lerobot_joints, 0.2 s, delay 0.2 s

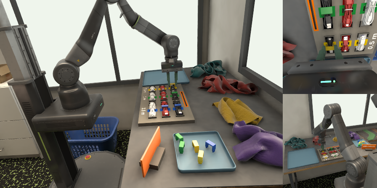R joints -20 47 81 0 52 109, 587 119 48, 0 0 -100, -100 -1 0, 28. Torso joints 422. Base. Camera 510 -841 433, -10 90 -41, 99 6 -11
{"j1.pos": -19.7, "j2.pos": 47.0, "j3.pos": 80.7, "j4.pos": -0.1, "j5.pos": 52.2, "j6.pos": 109.2, "grip.pos": 25, "t1.pos": 421.9, "forward.pos": 0.0, "left.pos": 0.0, "turn_left.pos": 0.0}

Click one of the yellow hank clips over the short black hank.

{"j1.pos": -19.7, "j2.pos": 47.4, "j3.pos": 80.8, "j4.pos": -0.1, "j5.pos": 51.6, "j6.pos": 109.2, "grip.pos": 0, "t1.pos": 421.9, "forward.pos": -0.1, "left.pos": 0.0, "turn_left.pos": 0.0}
